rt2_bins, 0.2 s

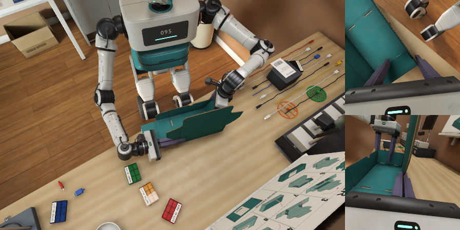R 551 -37 56, -3 98 -21, 100 3 0, 3. L 431 145 41, -9 -18 -98, -90 44 1, 84. Base. Camera 840 -159 929, -43 12 -90, 27 96 0

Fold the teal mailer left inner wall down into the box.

0 128 128 128 128 128 128 254 127 130 122 137 122 124 150 128 128 128
